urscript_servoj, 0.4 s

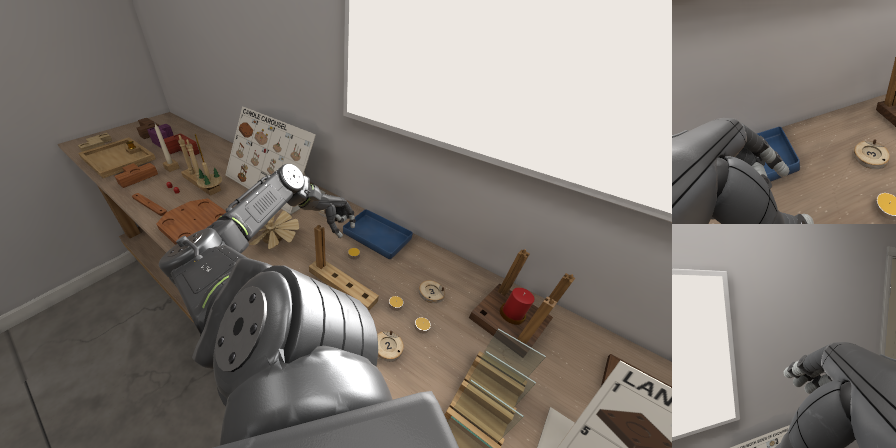R joints 113 59 -56 97 -91 71 -113, 509 -215 745, 37 69 -62, 92 -19 33, 81, tips 13 -10 103, 18 89 104, 3 89 105, -11 90 102, -24 88 86. L joints -45 47 62 71 102 -63 -18, 239 673 192, 31 -44 -84, -82 -57 0, 24, tips 12 -14 104, 12 -64 105, 5 -37 62, -8 -34 55, -18 -33 50. Torso joints 941. Base. Head 77 40. Camera 71 84 721, 18 75 -64, 97 -23 0
servoj([1.9705, 1.0268, -0.9845, 1.6951, -1.5835, 1.2308, -1.9772]) # right
rq_move(0) # right
set_thumb([0.013, -0.010, 0.103]) # right
set_index([0.018, 0.089, 0.104]) # right
set_middle([0.003, 0.089, 0.105]) # right
set_ring([-0.011, 0.090, 0.102]) # right
set_little([-0.024, 0.088, 0.086]) # right
servoj([-0.7898, 0.8286, 1.0891, 1.2450, 1.7879, -1.1013, -0.3186]) # left
rq_move(180) # left
set_thumb([0.012, -0.014, 0.104]) # left
set_index([0.012, -0.064, 0.105]) # left
set_middle([0.005, -0.037, 0.062]) # left
set_ring([-0.008, -0.034, 0.055]) # left
set_little([-0.018, -0.033, 0.050]) # left
set_torso([0.941])
set_base([0.000, 0.000, 0.0000])
set_head([1.3352, 0.6959])

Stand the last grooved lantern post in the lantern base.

servoj([-0.7352, 1.0055, 1.1562, 0.6738, 1.8909, -1.3202, -0.6934]) # left
set_little([-0.017, -0.032, 0.050]) # left
set_base([0.000, 0.000, 0.0001])
